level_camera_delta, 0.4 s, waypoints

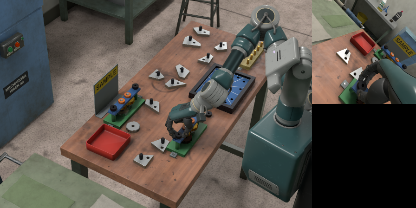R 121 1261 1320, 2 100 -2, -96 2 28, 17, tips 15 31 124, 25 63 125, 6 63 125, -10 42 56, -22 42 51. Base. Camera 1347, 2 65 76, 100 -3 0

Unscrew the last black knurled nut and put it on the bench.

R499499501498435502486t502519494i497490497m500492497r500500500l501499501 B500500500
